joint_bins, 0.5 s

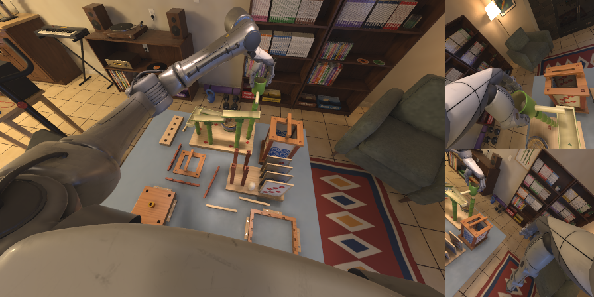R joints 9 93 30 128 96 -86 33, 473 -441 590, 0 0 -100, 99 17 0, 104, tips 9 -10 133, 25 112 135, 6 113 135, -11 113 131. L joints 70 27 -43 85 67 -76 5, 737 -19 405, -1 0 -100, -56 83 0, 46, tips 13 -19 134, 25 -81 135, 7 -82 136, -12 -75 132. Torso joints 863. Base. Head 12 55. Camera 127 12 770, 56 12 -82, 21 -98 0

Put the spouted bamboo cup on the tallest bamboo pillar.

128 128 128 128 128 128 128 255 128 128 128 128 128 128 128 128 128 128 128 128 126 125 126 122 128 132 121 78 128 128 128 128 128 128 128 128 128 128 128 128 128 128 128 128 128 128
